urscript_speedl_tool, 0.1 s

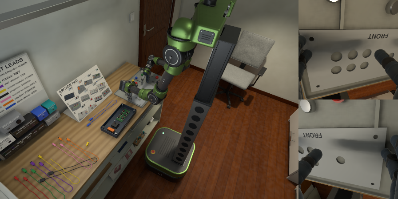R 26 1129 1328, -16 95 -27, 48 32 82, 96, tips 0 -49 146, 12 70 149, -12 59 152. L -68 1128 1171, 16 95 28, 48 -32 81, 99, tips 0 49 146, 12 -69 148, -12 -64 149. Base. Camera 1184, 5 72 70, 100 -7 0

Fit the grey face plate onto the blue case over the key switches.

speedl(in_tool([-0.004, 0.003, -0.004, 0.00, 0.00, 0.00]), a=5) # right
rq_move(61) # right
set_thumb([0.000, 0.000, 0.000]) # right
set_index([0.000, 0.000, 0.000]) # right
set_middle([0.000, 0.000, 0.000]) # right
speedl(in_tool([0.002, -0.007, 0.000, 0.03, 0.01, 0.00]), a=5) # left
rq_move(57) # left
set_thumb([0.000, 0.000, 0.000]) # left
set_index([0.000, 0.000, 0.000]) # left
set_middle([0.000, 0.000, 0.000]) # left
set_base([0.000, 0.000, 0.00])
